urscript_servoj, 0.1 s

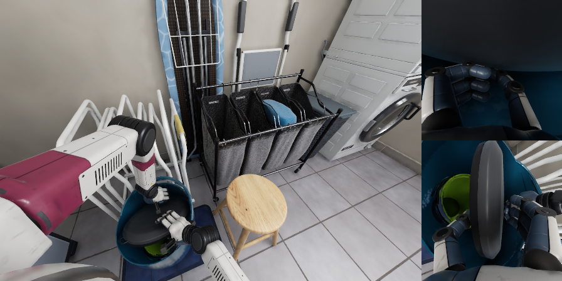R joints 52 -9 116 67 -130 -38 -28, 438 296 439, -4 81 -59, 40 55 73, 65, tips 0 -43 145, 23 40 147, 0 40 147, -23 40 147. L joints 116 19 -8 81 159 -15 145, 540 460 339, 14 16 -98, -76 64 0, 0, tips 0 0 145, 23 -11 108, 0 -11 108, -23 -11 109. Torso joints 8. Camera 343 36 1129, 67 32 -67, 43 -90 0
servoj([0.9162, -0.1486, 2.0226, 1.1644, -2.2686, -0.6674, -0.4848]) # right
rq_move(123) # right
set_thumb([0.000, -0.043, 0.145]) # right
set_index([0.023, 0.040, 0.147]) # right
set_middle([0.000, 0.040, 0.147]) # right
set_ring([-0.023, 0.040, 0.147]) # right
servoj([2.0173, 0.3245, -0.1431, 1.4134, 2.7837, -0.2581, 2.5302]) # left
rq_move(255) # left
set_thumb([0.000, 0.000, 0.145]) # left
set_index([0.023, -0.011, 0.108]) # left
set_middle([0.000, -0.011, 0.108]) # left
set_ring([-0.023, -0.011, 0.109]) # left
set_torso([0.008])

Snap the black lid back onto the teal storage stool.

rq_move(140) # right
set_thumb([0.000, -0.038, 0.145]) # right
set_index([0.023, 0.036, 0.147]) # right
set_middle([0.000, 0.035, 0.147]) # right
set_ring([-0.023, 0.035, 0.147]) # right
servoj([2.0164, 0.3245, -0.1428, 1.4125, 2.7837, -0.2576, 2.5303]) # left
set_thumb([0.000, -0.001, 0.145]) # left
set_ring([-0.023, -0.011, 0.108]) # left
